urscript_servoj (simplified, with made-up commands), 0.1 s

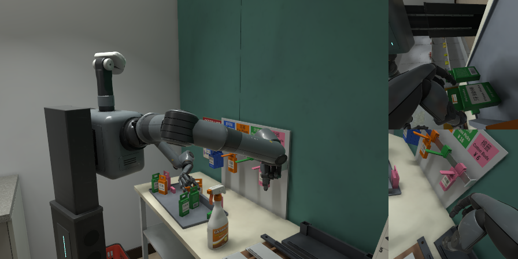R joints 98 136 -123 101 -54 41 133, 397 -543 262, -1 0 -100, 99 17 -1, 28, tips 17 16 123, 26 76 125, 6 44 75, -13 40 67. L joints 83 23 -127 64 12 71 -18, 450 -100 105, -8 -81 -59, 99 0 -13, 43, tips 17 -6 124, 27 -86 125, 6 -44 75, -13 -40 67. Torso joints 684. Base. Camera -526 -975 667, 74 65 -18, 66 -75 -2
right: servoj([1.7182, 2.3662, -2.1549, 1.7573, -0.9484, 0.7223, 2.3194])
right: rq_move(181)
right: set_thumb([0.017, 0.016, 0.123])
right: set_index([0.026, 0.076, 0.125])
right: set_middle([0.006, 0.044, 0.075])
right: set_ring([-0.013, 0.040, 0.067])
left: servoj([1.4429, 0.3990, -2.2143, 1.1218, 0.2024, 1.2468, -0.3166])
left: rq_move(142)
left: set_thumb([0.017, -0.006, 0.124])
left: set_index([0.027, -0.086, 0.125])
left: set_middle([0.006, -0.044, 0.075])
left: set_ring([-0.013, -0.040, 0.067])
set_torso([0.684])
set_base([0.000, 0.000, 0.0000])

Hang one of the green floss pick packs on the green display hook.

right: rq_move(179)
right: set_thumb([0.016, 0.016, 0.123])
right: set_index([0.026, 0.077, 0.124])
right: set_middle([0.006, 0.044, 0.074])
left: servoj([1.4223, 0.3819, -2.2167, 1.0939, 0.2022, 1.2471, -0.3217])
left: rq_move(179)
left: set_thumb([0.017, -0.016, 0.124])
left: set_index([0.026, -0.075, 0.125])
